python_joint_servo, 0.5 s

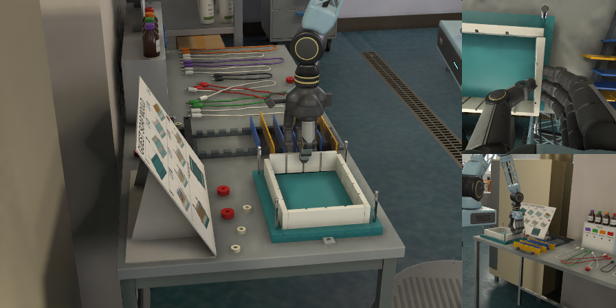R joints -40 41 -16 123 36 20 71, 545 241 960, 2 3 -100, 21 -98 -2, 6, tips 0 -16 176, 30 13 178, 0 13 178, -30 12 178. Torso joints 664. Base. Camera 571 1829 1736, 9 -89 -44, -100 -9 -2
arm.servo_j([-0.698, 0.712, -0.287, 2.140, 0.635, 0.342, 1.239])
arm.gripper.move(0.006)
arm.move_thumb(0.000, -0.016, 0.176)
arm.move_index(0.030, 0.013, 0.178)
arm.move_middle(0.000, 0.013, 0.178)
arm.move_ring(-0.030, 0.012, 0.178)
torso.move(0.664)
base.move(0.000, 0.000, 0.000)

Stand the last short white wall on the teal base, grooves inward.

arm.servo_j([-0.685, 0.717, -0.279, 2.141, 0.638, 0.334, 1.229])
arm.gripper.move(0.000)
arm.move_thumb(0.000, 0.006, 0.165)
arm.move_index(0.030, -0.002, 0.172)
arm.move_middle(0.000, 0.002, 0.173)
arm.move_ring(-0.030, -0.001, 0.172)
